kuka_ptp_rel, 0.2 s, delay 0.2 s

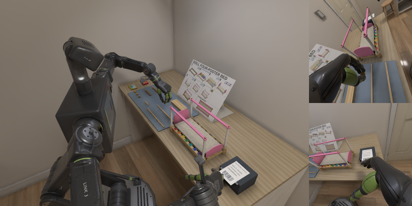R joints 53 78 -55 99 -57 55 -165, 448 -286 180, -25 71 -66, 97 18 -18, 96, tips 15 -12 123, 21 106 124, 4 106 125, -13 107 122, -28 104 102. L joints 97 88 -102 126 89 -48 -2, 387 289 145, 3 -2 -100, -77 64 -3, 7, tips 15 -35 125, 24 -56 125, 6 -59 126, -10 -41 64, -21 -40 57. Torso joints 349. Base. Camera 271 -718 839, 4 82 -57, 99 -10 -7

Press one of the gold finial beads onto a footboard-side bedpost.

L: PTP_REL {A1 0.57, A2 -8.91, A3 0.64, A4 -4.38, A5 0.54, A6 0.37, A7 2.67}
L: GRIP(0.0)
